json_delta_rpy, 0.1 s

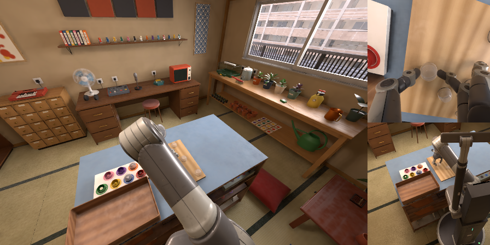R 624 134 57, 1 -2 -100, 42 -91 2, 39, tips 0 -32 176, 30 112 167, 0 30 178, -30 108 169. Base. Camera 24 135 853, 77 -20 -61, -25 -97 0

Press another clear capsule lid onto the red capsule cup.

{"arm": {"position": {"x": -4.6, "y": 16.7, "z": 8.9}, "rotation": {"roll": 0.1, "pitch": 0.0, "yaw": 0.5}, "grip": 0.16}}
